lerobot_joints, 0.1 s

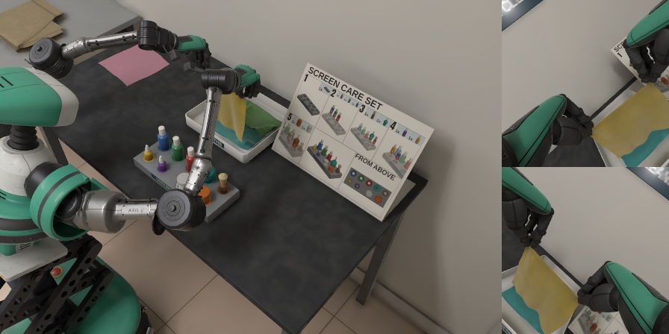R joints 139 66 -80 89 87 -72 17, 656 -330 235, 26 8 -96, 95 15 27, 0, tips 14 41 126, 21 49 125, 3 49 126, -12 47 122, -28 49 109. L joints 141 -5 -84 55 73 -71 51, 674 -166 235, 25 -11 -96, -93 25 -27, 0, tips 14 -43 125, 22 -52 126, 4 -50 126, -13 -46 122, -28 -49 109. Torso joints 62. Base. Camera -169 -1016 1124, 52 41 -75, 63 -78 1
{"right_j1.pos": 138.6, "right_j2.pos": 66.0, "right_j3.pos": -79.8, "right_j4.pos": 89.5, "right_j5.pos": 87.2, "right_j6.pos": -71.7, "right_j7.pos": 17.5, "right_grip.pos": 0, "right_thumb_x.pos": 14.0, "right_thumb_y.pos": 40.8, "right_thumb_z.pos": 125.6, "right_index_x.pos": 21.0, "right_index_y.pos": 49.3, "right_index_z.pos": 125.2, "right_middle_x.pos": 3.2, "right_middle_y.pos": 48.7, "right_middle_z.pos": 126.0, "right_ring_x.pos": -12.2, "right_ring_y.pos": 46.8, "right_ring_z.pos": 121.8, "right_little_x.pos": -28.0, "right_little_y.pos": 48.7, "right_little_z.pos": 109.3, "left_j1.pos": 141.5, "left_j2.pos": -5.0, "left_j3.pos": -84.1, "left_j4.pos": 55.1, "left_j5.pos": 73.4, "left_j6.pos": -70.7, "left_j7.pos": 50.8, "left_grip.pos": 0, "left_thumb_x.pos": 14.1, "left_thumb_y.pos": -42.5, "left_thumb_z.pos": 124.6, "left_index_x.pos": 22.5, "left_index_y.pos": -51.7, "left_index_z.pos": 126.1, "left_middle_x.pos": 4.3, "left_middle_y.pos": -50.2, "left_middle_z.pos": 126.4, "left_ring_x.pos": -12.7, "left_ring_y.pos": -46.4, "left_ring_z.pos": 121.9, "left_little_x.pos": -27.7, "left_little_y.pos": -49.1, "left_little_z.pos": 109.3, "t1.pos": 61.9, "forward.pos": 0.0, "left.pos": 0.0, "turn_left.pos": 0.0}

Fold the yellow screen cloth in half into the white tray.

{"right_j1.pos": 137.4, "right_j2.pos": 66.8, "right_j3.pos": -80.0, "right_j4.pos": 90.7, "right_j5.pos": 86.7, "right_j6.pos": -70.5, "right_j7.pos": 17.9, "right_grip.pos": 0, "right_thumb_x.pos": 16.1, "right_thumb_y.pos": 56.5, "right_thumb_z.pos": 120.4, "right_index_x.pos": 20.1, "right_index_y.pos": 41.4, "right_index_z.pos": 122.7, "right_middle_x.pos": 4.2, "right_middle_y.pos": 44.9, "right_middle_z.pos": 124.3, "right_ring_x.pos": -12.2, "right_ring_y.pos": 46.7, "right_ring_z.pos": 121.8, "right_little_x.pos": -27.9, "right_little_y.pos": 48.7, "right_little_z.pos": 109.4, "left_j1.pos": 140.8, "left_j2.pos": -3.3, "left_j3.pos": -84.5, "left_j4.pos": 59.0, "left_j5.pos": 72.5, "left_j6.pos": -70.8, "left_j7.pos": 53.0, "left_grip.pos": 0, "left_thumb_x.pos": 15.7, "left_thumb_y.pos": -54.9, "left_thumb_z.pos": 120.5, "left_index_x.pos": 20.5, "left_index_y.pos": -41.4, "left_index_z.pos": 122.0, "left_middle_x.pos": 4.7, "left_middle_y.pos": -44.9, "left_middle_z.pos": 123.7, "left_ring_x.pos": -12.7, "left_ring_y.pos": -46.4, "left_ring_z.pos": 121.9, "left_little_x.pos": -27.6, "left_little_y.pos": -49.5, "left_little_z.pos": 109.2, "t1.pos": 61.8, "forward.pos": 0.0, "left.pos": 0.1, "turn_left.pos": 0.0}
